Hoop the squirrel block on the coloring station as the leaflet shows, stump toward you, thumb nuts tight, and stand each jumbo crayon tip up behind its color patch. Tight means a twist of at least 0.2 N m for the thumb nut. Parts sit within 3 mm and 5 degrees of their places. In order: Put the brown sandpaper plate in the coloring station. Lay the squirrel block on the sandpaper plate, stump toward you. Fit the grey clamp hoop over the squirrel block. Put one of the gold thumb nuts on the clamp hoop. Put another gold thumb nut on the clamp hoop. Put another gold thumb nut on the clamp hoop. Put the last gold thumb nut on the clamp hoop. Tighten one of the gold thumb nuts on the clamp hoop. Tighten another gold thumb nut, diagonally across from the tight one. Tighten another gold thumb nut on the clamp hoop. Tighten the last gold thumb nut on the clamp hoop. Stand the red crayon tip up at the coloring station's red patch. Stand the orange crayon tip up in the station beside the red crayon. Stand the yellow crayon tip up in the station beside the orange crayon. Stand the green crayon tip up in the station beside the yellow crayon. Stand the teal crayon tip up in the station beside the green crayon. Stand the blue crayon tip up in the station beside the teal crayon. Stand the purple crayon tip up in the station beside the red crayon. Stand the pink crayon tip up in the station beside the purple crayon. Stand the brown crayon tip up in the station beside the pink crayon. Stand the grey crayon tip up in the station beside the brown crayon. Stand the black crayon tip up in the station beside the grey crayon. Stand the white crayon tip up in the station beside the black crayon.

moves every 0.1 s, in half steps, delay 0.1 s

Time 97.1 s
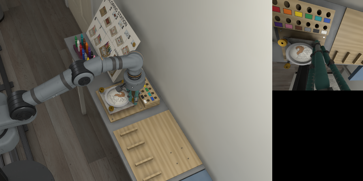C553 R515844488503600500595497469024e457768468

R502500500506620498500
R502500500506620500500
R502500500504620500500
R502500500504618500500
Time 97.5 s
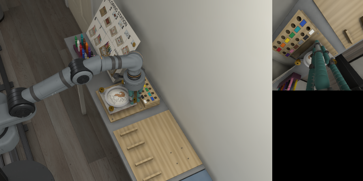C553 R515844488503600501524500403025e456768470

R502500500504618500500
R502500500506620500500e494514510
R502500500504618498500
R502500500504620498500
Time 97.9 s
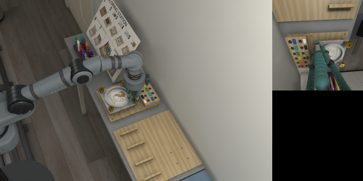C553 R515844488503600501449502414024e456770472

R502500498504620500500
R502500498504618500500
R502500498504618500500
R502500498506620500500
